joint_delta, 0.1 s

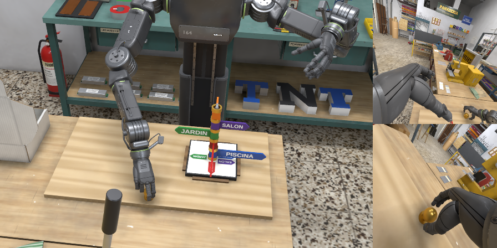R joints 63 17 -75 45 62 -39 7, 693 -123 56, 0 0 -100, 93 38 0, 45, tips 12 11 104, 19 65 105, 5 72 105, -8 34 55, -18 32 50. L joints 55 66 -16 103 89 -69 63, 545 302 496, 24 -80 -55, -96 -28 0, 81, tips 13 10 103, 18 -89 104, 3 -89 105, -11 -90 102, -24 -88 86. Torso joints 845. Base. Camera 1658 74 1154, -77 -6 -64, -11 99 3

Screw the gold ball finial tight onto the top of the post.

R497492502482505507488492t500504500i500495500m500495500r500500500l500500500 B500500500
